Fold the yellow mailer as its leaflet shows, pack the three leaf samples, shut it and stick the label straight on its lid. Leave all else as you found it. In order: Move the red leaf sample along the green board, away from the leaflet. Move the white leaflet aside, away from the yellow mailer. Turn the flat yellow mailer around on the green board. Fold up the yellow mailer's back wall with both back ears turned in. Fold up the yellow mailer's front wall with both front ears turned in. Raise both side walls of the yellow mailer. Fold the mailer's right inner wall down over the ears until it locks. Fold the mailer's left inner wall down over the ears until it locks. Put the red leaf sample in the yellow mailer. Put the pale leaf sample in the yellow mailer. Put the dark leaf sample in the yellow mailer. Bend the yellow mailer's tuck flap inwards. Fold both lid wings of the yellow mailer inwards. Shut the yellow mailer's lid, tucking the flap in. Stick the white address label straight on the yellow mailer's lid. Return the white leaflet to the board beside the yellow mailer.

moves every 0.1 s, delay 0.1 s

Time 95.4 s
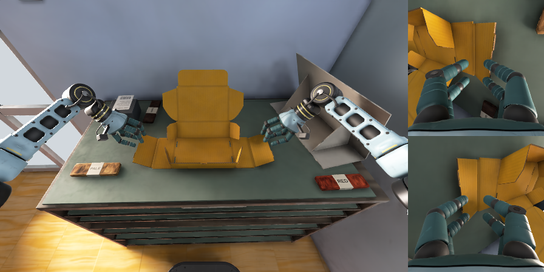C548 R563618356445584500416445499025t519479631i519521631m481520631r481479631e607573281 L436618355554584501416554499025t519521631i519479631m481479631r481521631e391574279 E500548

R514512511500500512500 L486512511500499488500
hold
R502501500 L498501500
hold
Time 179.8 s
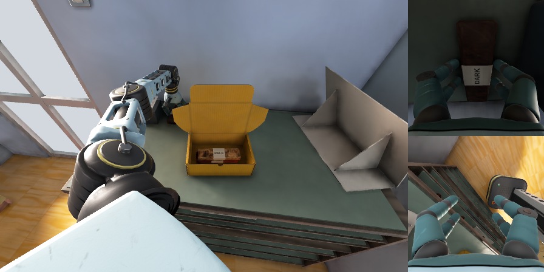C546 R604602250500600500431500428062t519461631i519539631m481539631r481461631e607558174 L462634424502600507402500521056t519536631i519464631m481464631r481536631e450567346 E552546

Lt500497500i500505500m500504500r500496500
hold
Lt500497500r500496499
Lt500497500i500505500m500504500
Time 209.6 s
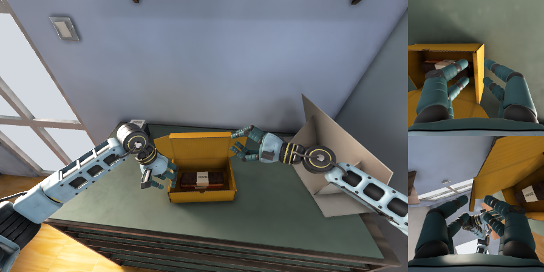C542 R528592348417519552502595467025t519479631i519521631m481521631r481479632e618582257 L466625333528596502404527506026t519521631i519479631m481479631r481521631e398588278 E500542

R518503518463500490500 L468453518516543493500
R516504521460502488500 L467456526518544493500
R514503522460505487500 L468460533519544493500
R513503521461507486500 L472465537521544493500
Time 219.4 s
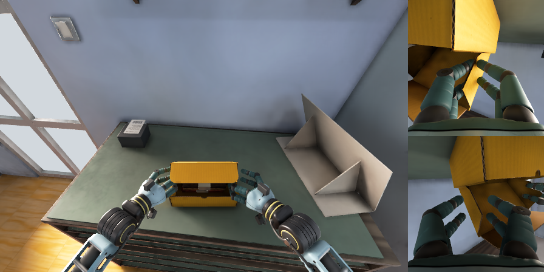C542 R529621330449526582414488450042t519471631i519529631m481529631r481471631e593611218 L471623337545525586411510544000t518508631i519493632m481492631r481509631e412615222 E500542

R536474506496493483500e543470521
R539467522495492472500e548467546
R536461530494491465500
R519459528493489462500e532467580
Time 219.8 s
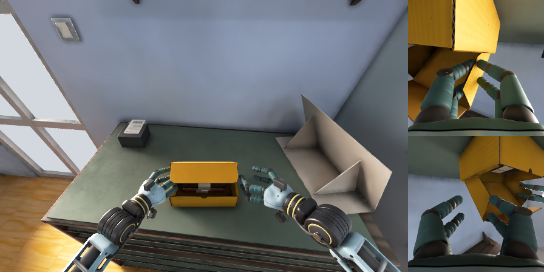C542 R539614329446537576418499443044t519470631i519530631m481530631r481470631e607601223 L471623337545525586411510544000t518508631i519493632m481492631r481509631e412615222 E500542

R503459522491488461500e513474589
R484462515490486461500e490485598
R466465508489483462500
R448468502488481463500
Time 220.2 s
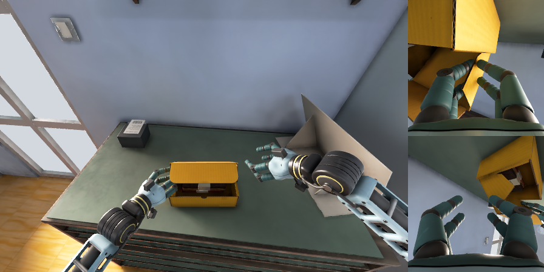C542 R542601337459565564433526431044t519470631i519530631m481530631r481470631e614593251 L471623337545525586411510544000t518508631i519493632m481492631r481509631e412615222 E500542

R435473495486478464500e434472605
R428482490485477466500e431454592
R427493486484476468500e432442574
R433503485484477471500e435442555
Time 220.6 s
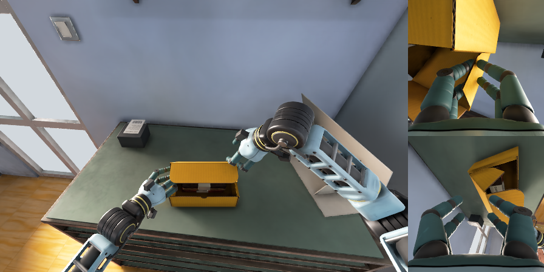C542 R523594336478587544465534413044t519470631i519530631m481530631r481470631e594585286 L471623337545525586411510544000t518508631i519493632m481492631r481509631e412615221 E500542

R445512486485480477500e443451537
R459518489488484483500e458463522
R475522493492490491500e477476511
R487520496e492487504
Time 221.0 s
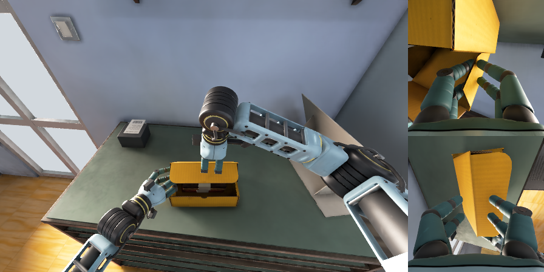C542 R503597331498597524496524403044t519470631i519530631m481530631r481470631e575568301 L471623337545525586411510544000t518508631i519492632m481492631r481509631e412615221 E500542

R496513498e499495501
Re502498500
hold
hold
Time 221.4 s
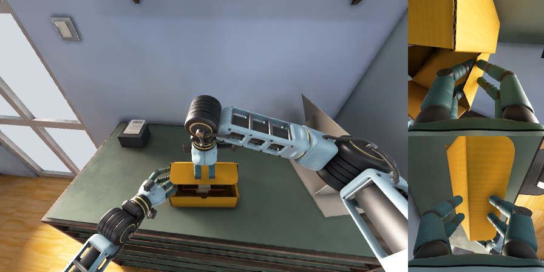C542 R500602331500598521501521402044t519470631i519530631m481530631r481470631e572565302 L471623337545525586411510544000t518508631i519493632m481492631r481509631e412615221 E500542

hold
Lt500497499i500504498m500505497r500498499
Lt500499500i500501500m500501500r500499500
Lt500502500i500498500m500498500r500502500
Lt500504500i500496500m500497500r500504500
Lt500508500i500490499m500492500r500508500
Lt500509500i500490499m500491499
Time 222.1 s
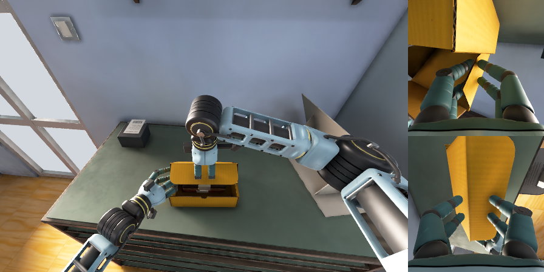C542 R500602331500598521501521402044t519470631i519530631m481530631r481470631e573564302 L471623336545525585411510544004t518511631i519490632m481490632r481511631e412615221 E500542

R500500499 Lt500505500i500493499r500505500
Lm500497500
Ri500500499 Li500500499m500499500
hold
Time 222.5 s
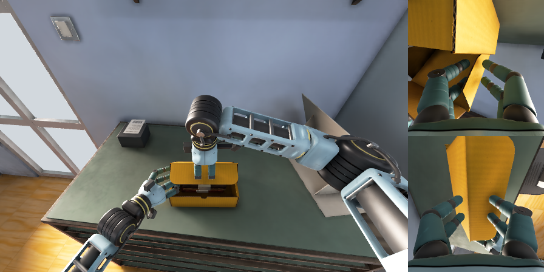C542 R500602331500598521501521402044t519470631i519530631m481530631r481470631e573564302 L471623336545526585411510544020t518518631i519482631m481482631r481518631e412615221 E500542

hold
L500495486499503499500e493494491
Ri500500501 L500490472499506498500e487487481
L499487462499508498500e481481473
L499486461499509498500e480479473
L499490472e485484482
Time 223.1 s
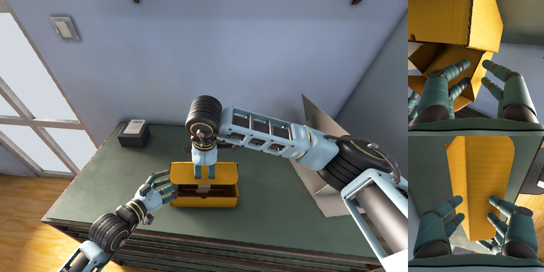C542 R500602330500598521501521402044t519470631i519530631m481530631r481470631e573564302 L471621329550526583413512549020t518518631i519482631m481482631r481518631e409612216 E500542

L500494485499504499500e492491491
Le497497498
Ri500501500
hold
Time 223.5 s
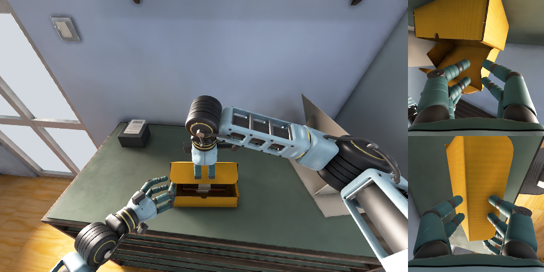C542 R500602331500598521501521402044t519470631i519530631m481530631r481470631e573565302 L471619323555526579417514554020t518518631i519482631m481482631r481518631e405608211 E500542

hold
L487500498t500495500i500504501m500505500r500495500
L473500498
L463500500t500495500i500504500m500505500r500495500
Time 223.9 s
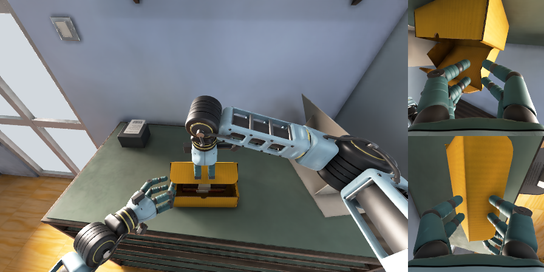C542 R500602331500598521501521402044t519470631i519530631m481530631r481470631e572565302 L470619322555526579417514554018t518517631i519483631m481483631r481517631e404607211 E500542

L462500506t500495500i500506500m500505500r500495500
L468501519500502504500t500495500i500506500m500505500r500495500e461471529
L476502534499504509500t500495500i500505500m500505500r500495500e467478546
L484502548498506514500t500495500i500505500m500505500r500495500e474485561
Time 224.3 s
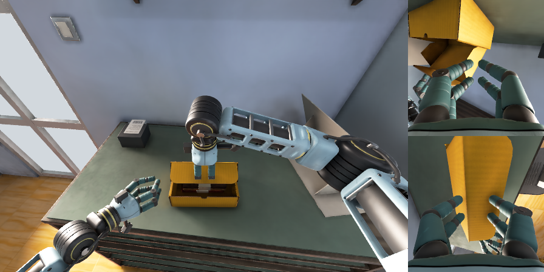C542 R500602331500598521501521402044t519470631i519530631m481530631r481470631e573565302 L458619325556527578417513554005t518510631i519489631m481489631r481511631e391596215 E500542

L490501556498507516500t500495500i500505500m500505500r500495500
L494500560497509519500t500497499i500504498m500504498r500496498
L499498561497511520500t500491495i500515493m500514493r500485493
L507496559496513522500t500496498i500507497m500506497r500493497
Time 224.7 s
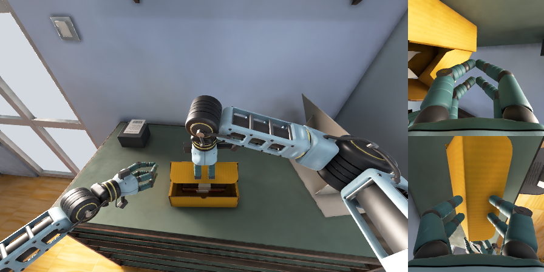C542 R500602331500598521501521402044t519470631i519530631m481530631r481470631e573564302 L454621342557538573421501561000t518506631i519492632m481493631r481507632e384592236 E500542

L517493557496516523500m500505498r500494498
L529491552495519525500r500495498
L539490547495522526500t500497499i500505498m500505498r500495498
L548490539495525526500
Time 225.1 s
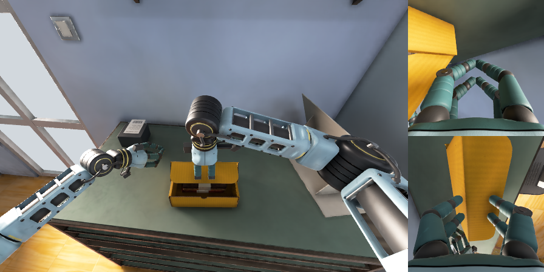C542 R500602330500598521501521402044t519470631i519530631m481530631r481470631e573564302 L457620362556556561434485574000t518506631i519493631m481494631r481506631e391594260 E500542

L554491532494526526500
L559494522494528525500m500504498
Rm500501499 L562498513493529524500
L562506505493530522500t500497499r500496498
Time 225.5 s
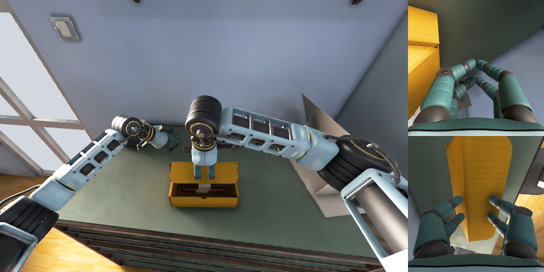C542 R500602330500598521501521402044t519470631i519530631m481530631r481470631e573564301 L473618373552575541464476590000t518506631i519493631m481493631r481506631e408589284 E500542

L560513498493531520500
L555522493492532518500
Rm500500501 L548527490492530516500t500498498
L532522491494521511500i500504498
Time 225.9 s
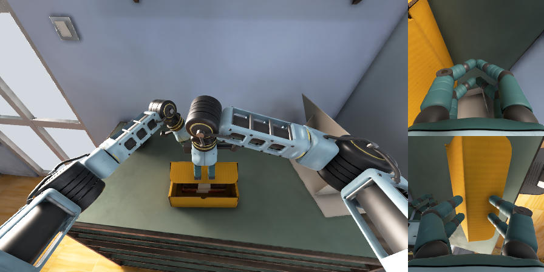C542 R500602330500598521501521402044t519470631i519530631m481531630r481470631e572564301 L493623374543589516505481598000t518506631i519493631m481493631r481506631e432579298 E500542

L515512493
Rm500499500
hold
R499500499i500499500
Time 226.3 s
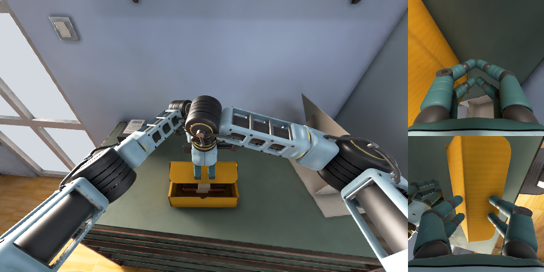C542 R500602330500598521501521402044t519470631i519530631m481531631r481470631e572564301 L500628372536593503525487596000t518506630i519493631m481493631r481506631e448573300 E500542

Lm500504498
hold
hold
L500499497
